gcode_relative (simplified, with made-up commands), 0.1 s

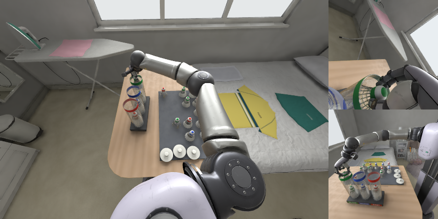R 673 -47 269, 1 1 -100, 98 18 2, 22, tips 13 20 104, 20 55 105, 5 56 105, -9 34 53. Base. Head -21 57. Camera 117 -26 735, 50 -19 -84, -36 -93 0

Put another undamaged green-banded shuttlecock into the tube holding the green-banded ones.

G91 G1 X0.2 Y0.2 Z0.9 A0.0 B0.0 C0.0 S19.5
M100 (thumb) 0.2 -1.0 0.7
